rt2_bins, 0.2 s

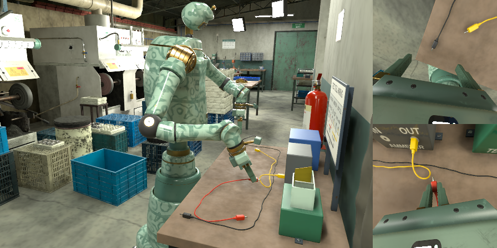R 368 -385 50, 49 7 -87, 13 -99 0, 13. L 321 177 97, 0 0 -100, 0 -100 0, 110. Base. Camera 284 -1446 510, -16 96 -23, 99 16 0

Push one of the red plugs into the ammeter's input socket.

0 140 148 149 127 129 114 255 128 128 128 128 128 128 0 128 128 128
